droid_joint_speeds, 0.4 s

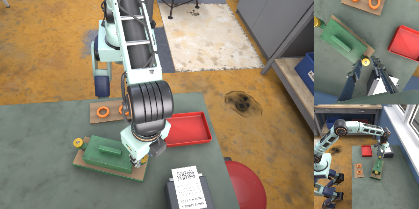R joints -1 38 6 69 -4 74 152, 620 48 110, 0 -1 -100, -58 81 0, 38. Torso joints 239. Base. Camera 798 14 660, -53 15 -84, 13 99 9

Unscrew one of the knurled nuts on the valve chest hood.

[-0.02, 0.00, -0.03, 0.00, 0.03, 0.00, 0.16, 0.99, 0.000, 0.000, 0.000, 0.000]
